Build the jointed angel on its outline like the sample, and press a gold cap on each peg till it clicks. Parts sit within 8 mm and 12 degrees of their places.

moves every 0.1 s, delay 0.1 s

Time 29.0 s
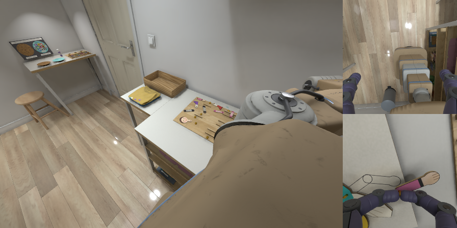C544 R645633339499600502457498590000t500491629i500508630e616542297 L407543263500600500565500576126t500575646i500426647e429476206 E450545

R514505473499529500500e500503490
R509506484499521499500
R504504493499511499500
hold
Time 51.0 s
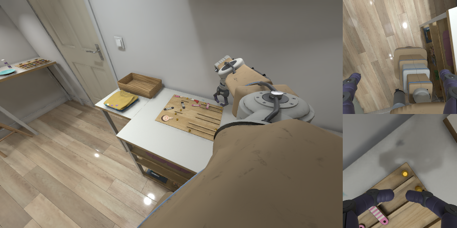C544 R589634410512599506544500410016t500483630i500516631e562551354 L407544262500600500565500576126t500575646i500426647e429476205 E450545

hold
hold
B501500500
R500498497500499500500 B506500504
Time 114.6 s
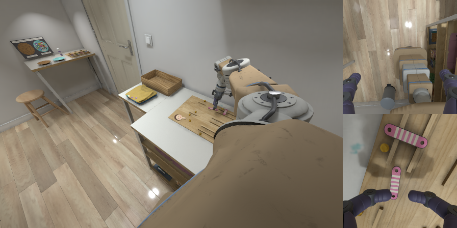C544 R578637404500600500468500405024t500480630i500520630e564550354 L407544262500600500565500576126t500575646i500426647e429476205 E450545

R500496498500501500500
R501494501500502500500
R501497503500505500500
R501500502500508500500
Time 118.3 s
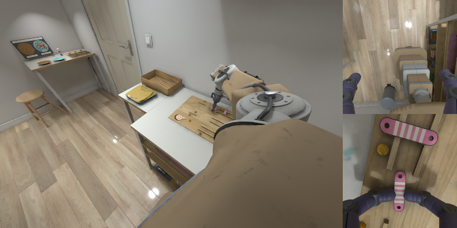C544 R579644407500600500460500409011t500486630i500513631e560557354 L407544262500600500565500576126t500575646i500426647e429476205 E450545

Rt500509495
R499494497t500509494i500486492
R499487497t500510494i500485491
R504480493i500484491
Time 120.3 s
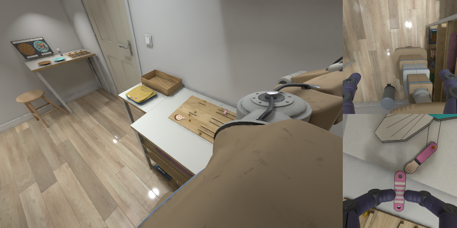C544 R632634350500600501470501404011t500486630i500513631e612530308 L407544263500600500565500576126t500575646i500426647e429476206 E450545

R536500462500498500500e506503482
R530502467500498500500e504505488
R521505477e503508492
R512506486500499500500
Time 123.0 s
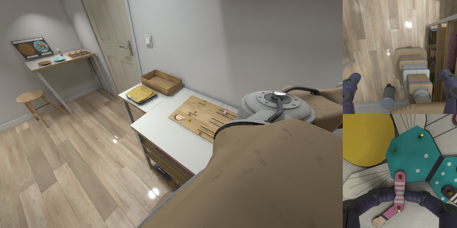C544 R648641334500600500474500403011t500486630i500513631e614537303 L407544263500600500565500576126t500575646i500426647e428476206 E450545

Rt500504498i500494497
Rt500499500i500501500
Rt500497500i500503500
Rt500495500i500505500
Rt500494500i500507500
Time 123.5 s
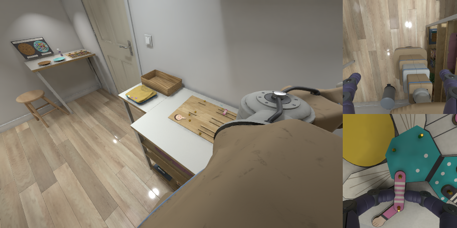C544 R648641334500600500474500403016t500483630i500515631e614537303 L407544263500600500565500576126t500575646i500426647e428476206 E450545

Ri500505500
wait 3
Rt500501500
hold
hold
R499492498
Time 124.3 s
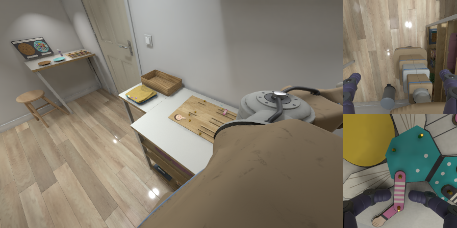C544 R648641334500600500474500403024t500479630i500520631e614537303 L407544263500600500565500576126t500575646i500426647e428476206 E450545

R498486500499501500500
R492483509500506500500
R483483520500512500500
R474487530500521500500
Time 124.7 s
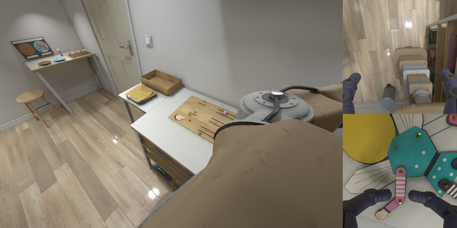C544 R646637336500600500471500404024t500480630i500520631e614533303 L407544263500600500565500576126t500575646i500426647e428476206 E450545

R468494537500528500500
R465498541500534501500
R465499541500538501500
R466498540500540500500
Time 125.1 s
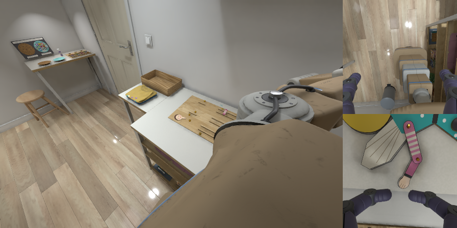C544 R632634354500600500431500428024t500480630i500520631e611535313 L407544263500600500565500576126t500575646i500426647e429476206 E450545

R465498541500543500500e485518532
R465498540500544500500e481517534
R465499541500544500500e475514538
R466499540500541500500e470510539
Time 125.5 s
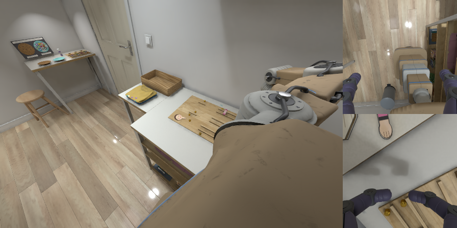C544 R617634372500600499401500484024t500480630i500520631e603542327 L407544263500600500565500576126t500575646i500426647e429476205 E450545

R466498540500540500500
R467498539501537500500
R470499536501532500500
R477503526501526500500
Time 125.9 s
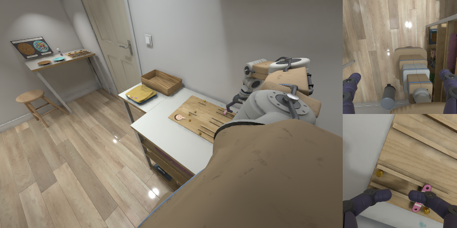C544 R603634390499600500408499539024t500480630i500520631e588543343 L407544263500600500565500576126t500575646i500426647e429476205 E450545

R485506515500519500500
R493505506500510500500
hold
hold
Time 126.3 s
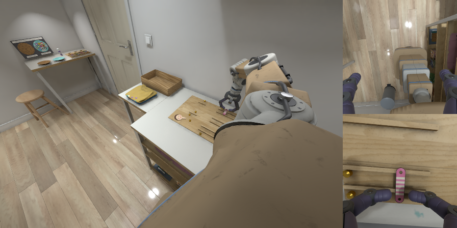C544 R597637396500600499420500559024t500480630i500520631e581545347 L407544262500600500565500576126t500575646i500426647e429476205 E450545

hold
hold
hold
R500497497
R500497496
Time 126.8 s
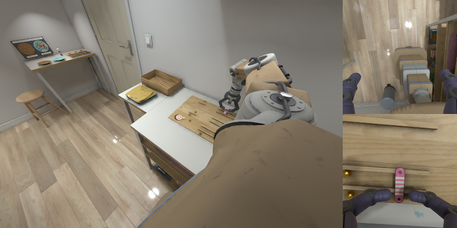C544 R597637397500600500419500559024t500480630i500520631e581545347 L407544263500600500565500576126t500575646i500426647e429476205 E450545

hold
hold
hold
R499504498
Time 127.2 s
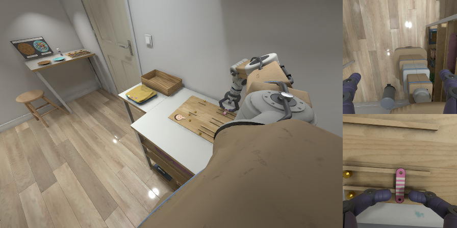C544 R597637396500600500420500559024t500480630i500520631e581544347 L407544263500600500565500576126t500575646i500426647e429476205 E450545

R499510498
R500512498
R500509498
R500504498
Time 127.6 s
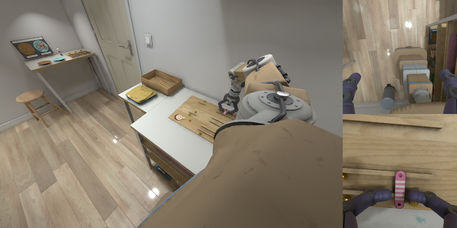C544 R598642396500600500419500559024t500480630i500520631e580547348 L407544263500600500565500576126t500575646i500426647e429476205 E450545

R499500498501500500500
hold
hold
Rt500505500i500495500
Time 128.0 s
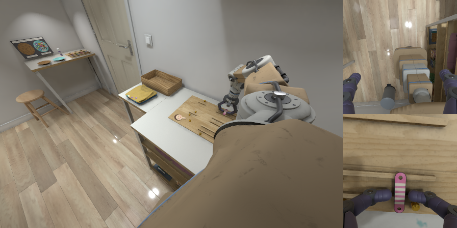C544 R597643396500600500420500559024t500480630i500520631e581546347 L407544263500600500565500576126t500575646i500426647e429476205 E450545

hold
Ri500495500
Rt500503500i500495500
Rt500503500i500495500
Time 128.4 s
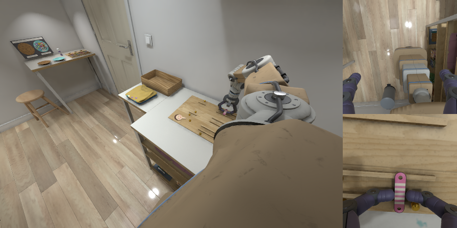C544 R597643396500600500420500559014t500485630i500515631e581546347 L407544263500600500565500576126t500575646i500426647e429476205 E450545

hold
Rt500501498i500494497
hold
Rt500503498i500493497
R500498498i500494497
R500497498t500505498i500493497
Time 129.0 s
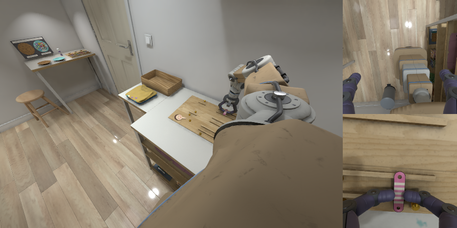C544 R597643396500600500420500559011t500485630i500513631e581546347 L407544263500600500565500576126t500575646i500426647e429476205 E450545

R500497498i500492496
R500496498t500506497i500491496
Ri500490495
R500496498t500507496
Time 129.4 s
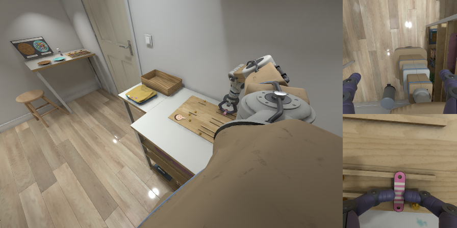C544 R597642396500600500420500559011t500485630i500513631e581546347 L407544263500600500565500576126t500575646i500426647e429476205 E450545

Rt500508496i500489494
Ri500488493
Rt500509495i500487493
Ri500486492
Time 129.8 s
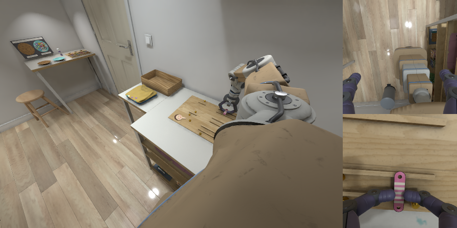C544 R598642396500600500420500559011t500485631i500513631e581546347 L407544263500600500565500576126t500575646i500426647e429476205 E450545

R499497497t500510494i500485491
R499492497
R501485496
R507481490500498500500
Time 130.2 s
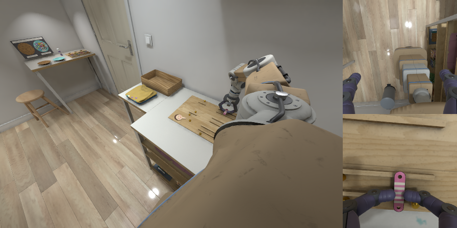C544 R597640396500600500420500559011t500485631i500513631e582545347 L407544263500600500565500576126t500575646i500426647e429476205 E450545

R514480481500496500500
R523486469500492500500
R530493461500490500500
R533497459500488500500e534495466
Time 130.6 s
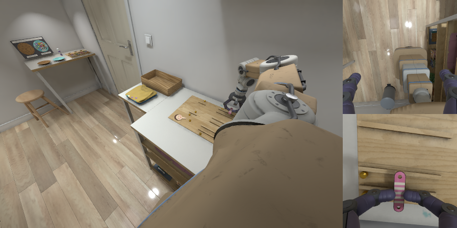C544 R605634387500600501415500552011t500485631i500513631e596543335 L407544262500600500565500576126t500575646i500426647e429476205 E450545

R533498458499486500500e527493468
R531498460499485500500
R531498461500485500500
R533498460500484500500
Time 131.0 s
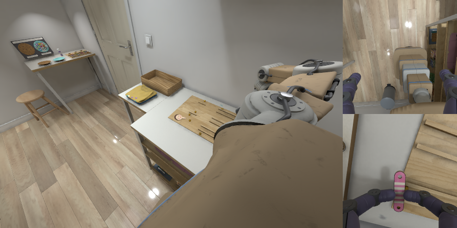C544 R619634370500600500406500533011t500485631i500513631e607540320 L407544263500600500565500576126t500575646i500426647e429476205 E450545

R533498459500484500500
R533498459500484500500
R532499460499484500500
R533499459499485500500
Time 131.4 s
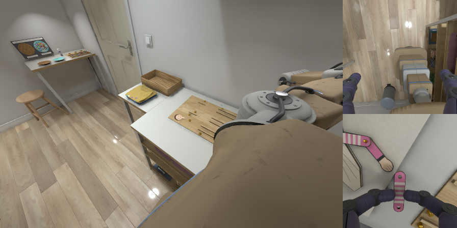C544 R633634353500600500400500510011t500485631i500513631e613536309 L407544263500600500565500576126t500575646i500426647e429476206 E450545

R533498459500486500500e507497478
R531498462501487500500e506499479
R530499464500488500500
R523498471500490500500
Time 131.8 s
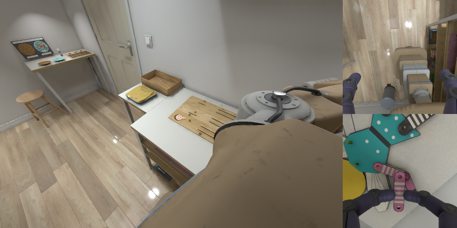C544 R647634336500600500401500489011t500485631i500513631e615535300 L407544263500600500565500576126t500575646i500426647e428476206 E450545

R516498479500493499500
R508498488
hold
R500499499500500500500
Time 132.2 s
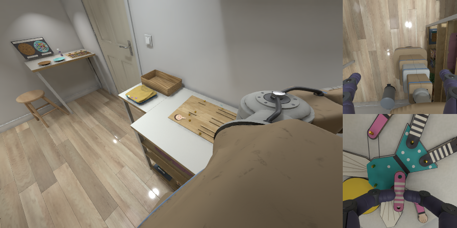C544 R653634329500600500402500480011t500485631i500513631e615534298 L407544263500600500565500576126t500575646i500426647e428476206 E450545

hold
hold
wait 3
R499499500
hold
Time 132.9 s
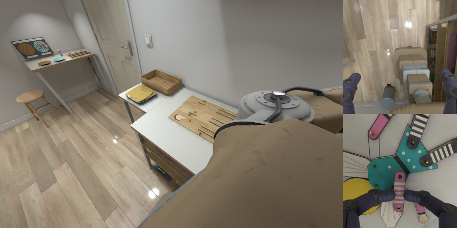C544 R653634329500600500402500480011t500485631i500513631e615535298 L407544263500600500565500576126t500575646i500426647e429476206 E450545

hold
hold
B496500500
B483500500
